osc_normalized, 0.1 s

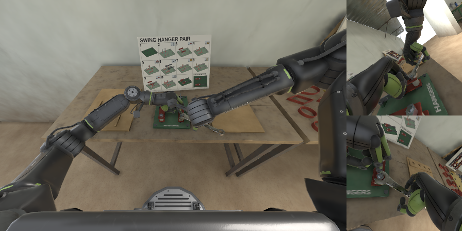R 409 -116 29, 1 -1 -100, 87 -50 1, 15, tips 17 26 106, 17 69 108, 6 43 74, -10 40 66, -22 39 59. L 469 -33 52, 1 -62 -79, 0 79 -62, 0, tips 21 -44 80, 19 -47 124, 6 -44 74, -10 -40 66, -23 -39 60. Base. Head 0 50. Camera 98 0 464, 64 0 -77, 0 -100 0

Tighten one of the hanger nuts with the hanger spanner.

[0.000, 0.000, 0.000, 0.000, 0.000, 0.000, 0.68, 0.000, 0.000, 0.000, -0.001, -0.010, -0.002, 0.000, 0.000, 0.000, 0.000, 0.000, 0.000, 0.000, 0.000, 0.000, 0.000, 0.000, 0.000, 0.000, 0.000, 0.000, 1.00, 0.000, 0.000, 0.000, 0.000, 0.000, 0.000, 0.000, 0.000, 0.000, 0.000, 0.000, 0.000, 0.000, 0.000, 0.000, 0.000, 0.000, 0.000, 0.000, 0.000]
